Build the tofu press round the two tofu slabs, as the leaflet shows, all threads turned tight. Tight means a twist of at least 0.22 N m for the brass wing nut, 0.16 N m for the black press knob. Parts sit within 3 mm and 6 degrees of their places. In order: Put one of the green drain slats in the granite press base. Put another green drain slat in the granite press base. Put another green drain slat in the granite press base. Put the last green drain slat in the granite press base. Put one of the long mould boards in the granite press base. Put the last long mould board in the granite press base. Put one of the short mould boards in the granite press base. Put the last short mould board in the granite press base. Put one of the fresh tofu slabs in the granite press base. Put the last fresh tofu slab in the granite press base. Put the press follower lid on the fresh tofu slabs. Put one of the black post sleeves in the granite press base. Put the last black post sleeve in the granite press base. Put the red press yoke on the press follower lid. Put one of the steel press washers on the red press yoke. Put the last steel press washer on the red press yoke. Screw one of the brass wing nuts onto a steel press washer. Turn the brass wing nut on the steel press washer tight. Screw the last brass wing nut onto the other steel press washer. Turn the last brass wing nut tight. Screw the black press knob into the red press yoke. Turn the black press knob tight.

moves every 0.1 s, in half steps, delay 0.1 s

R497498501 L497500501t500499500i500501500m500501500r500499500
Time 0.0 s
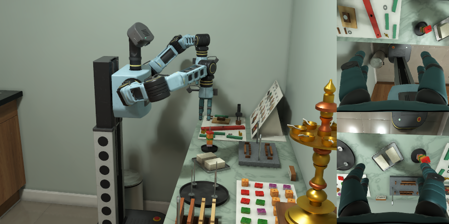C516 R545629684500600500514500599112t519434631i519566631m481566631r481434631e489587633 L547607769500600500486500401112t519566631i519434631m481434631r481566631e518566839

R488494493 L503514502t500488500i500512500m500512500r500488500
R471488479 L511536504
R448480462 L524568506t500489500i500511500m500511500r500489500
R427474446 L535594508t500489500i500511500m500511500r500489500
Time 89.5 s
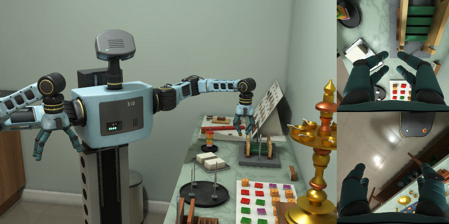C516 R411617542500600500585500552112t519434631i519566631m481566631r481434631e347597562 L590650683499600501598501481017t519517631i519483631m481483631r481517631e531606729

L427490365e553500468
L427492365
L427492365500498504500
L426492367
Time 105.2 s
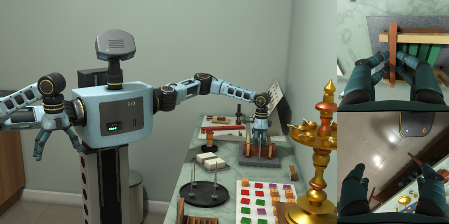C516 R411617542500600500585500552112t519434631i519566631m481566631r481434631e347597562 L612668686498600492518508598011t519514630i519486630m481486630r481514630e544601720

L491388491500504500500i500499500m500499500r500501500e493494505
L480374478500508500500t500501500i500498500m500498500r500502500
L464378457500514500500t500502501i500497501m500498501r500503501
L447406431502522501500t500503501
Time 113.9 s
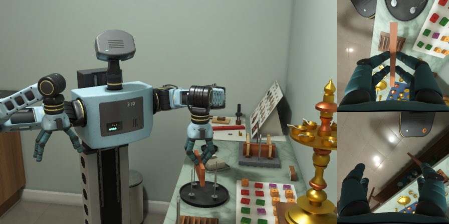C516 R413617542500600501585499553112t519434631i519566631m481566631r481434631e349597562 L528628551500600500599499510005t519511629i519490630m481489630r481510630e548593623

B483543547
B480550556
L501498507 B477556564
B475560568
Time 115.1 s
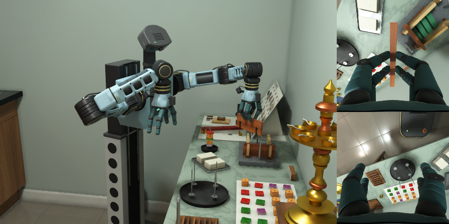C516 R498616606500600500549500587112t519434631i519566631m481566631r481434631e431597591 L595628669500600500582500557005t519511629i519490630m481489630r481510630e577593740

hold
hold
hold
hold
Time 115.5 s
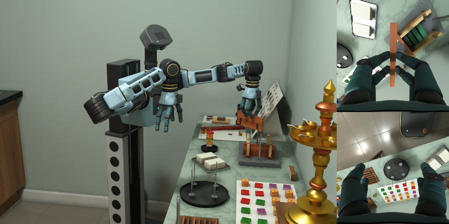C516 R502617611500600500546500589112t519434631i519566631m481566631r481434631e436597595 L597628678500600500580500559005t519511629i519490630m481489630r481510630e577593749

hold
hold
hold
Lt500477487m500537471
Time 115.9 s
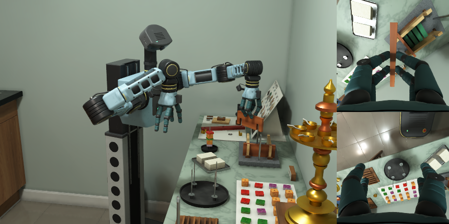C516 R502617611500600500546500589112t519434631i519566631m481566631r481434631e436597595 L597628678500600500580500559005t519511629i519490630m481489630r481510630e577593749

hold
hold
hold
L504478514500496500500e497486505
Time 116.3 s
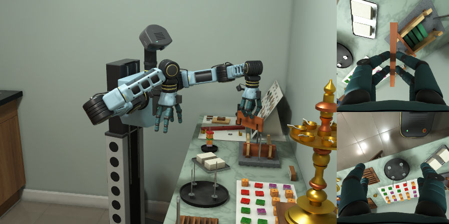C516 R502617610500600500546500589112t519434631i519566631m481566631r481434631e436597595 L597628677500600500580500559005t519511629i519490630m481489630r481510630e577593749

L511464525500488500500e496472516
L527480554500472500500e504478541
L542512581500456500500
L554544601500446500500
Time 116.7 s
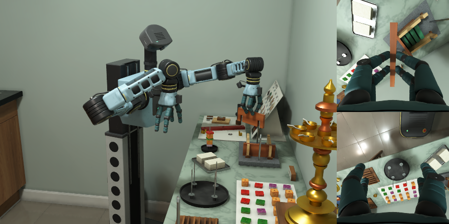C516 R502617610500600500546500589112t519434631i519566631m481566631r481434631e436597595 L599624681500600500576500565005t519511629i519490630m481489630r481510630e577590751

L559560608500442500500
L558566610500440500500
L557566607500440500500
L553568603500444500500
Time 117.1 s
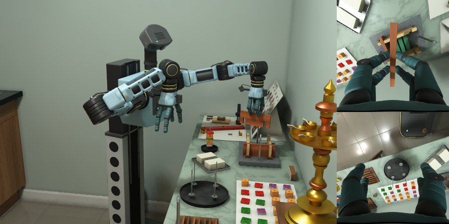C516 R502617611500600500546500589112t519434631i519566631m481566631r481434631e436597595 L609633698500600500551500586005t519511629i519490630m481489630r481510630e579594767

L548570591502450501500
L534568567502464501500
L520560541500478500500
L507540520500490500500
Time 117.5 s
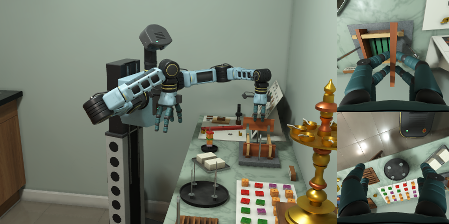C516 R502617611500600500546500589112t519434631i519566631m481566631r481434631e436597595 L617645714500600500523500597005t519511629i519490630m481489630r481510630e578600779

hold
hold
hold
hold
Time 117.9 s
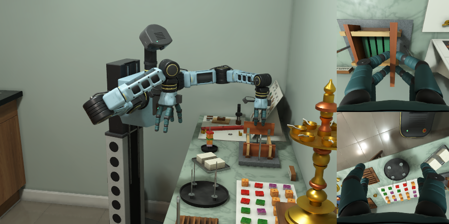C516 R502617611500600500546500589112t519434631i519566631m481566631r481434631e436597595 L618651716500600500518500598005t519511629i519490630m481489630r481510630e578602781

hold
hold
L498498499
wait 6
L499500502
L499504502
L497508501500498500500
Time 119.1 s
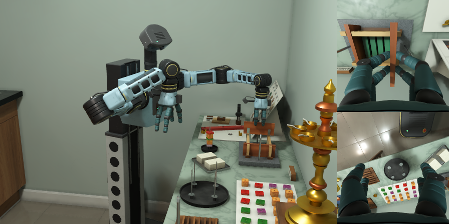C516 R502617611500600500546500589112t519434631i519566631m481566631r481434631e436597595 L618651716500600500518500598005t519511629i519490630m481489630r481510630e578602781

L497510501
L496510503
L498510503502498501500
L498510503
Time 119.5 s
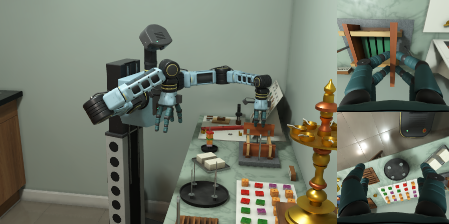C516 R502617611500600500546500589112t519434631i519566631m481566631r481434631e436597595 L618652716499600500518500598005t519511629i519490630m481489630r481510630e578603781

L499512502
L497512501
L497512501
L496512503
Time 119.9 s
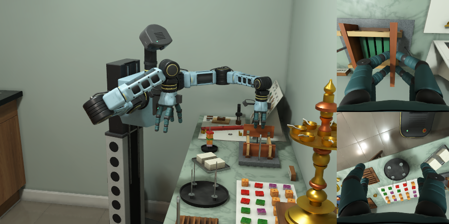C516 R502617611500600500546500589112t519434631i519566631m481566631r481434631e436597595 L618655716499600501517499599005t519511629i519490630m481489630r481510630e578603781

L498512503
L499514502
L499514502
L497514501
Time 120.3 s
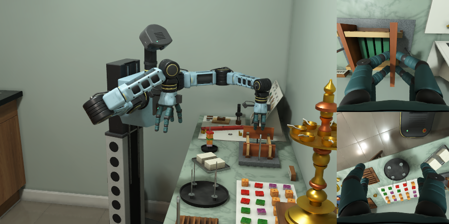C516 R502617611500600500546500589112t519434631i519566631m481566631r481434631e436597595 L618657716499600501517499599005t519511629i519490630m481489630r481510630e578604781

L497512501
L499512502
L499512502
L499512502501500498500
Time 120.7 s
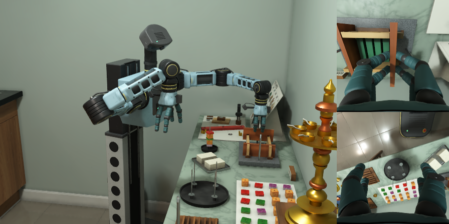C516 R502617611500600500546500589112t519434631i519566631m481566631r481434631e436597595 L618659716499600501517499599005t519511629i519490630m481489630r481510630e578605781

L497512501504500497500
L497514501505500498500
L497514501
L499514502503500499500
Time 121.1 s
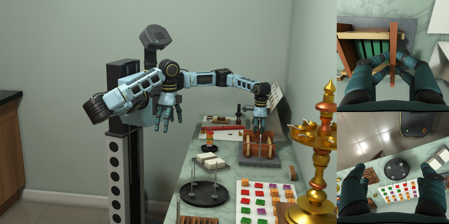C516 R502617611500600500546500589112t519434631i519566631m481566631r481434631e436597595 L618662716500600503517497599005t519511629i519490630m481489630r481510630e578606780

L499512502t500478488m500538470r500462471
L499512502500500500500
L498512503497500501500
L498512503
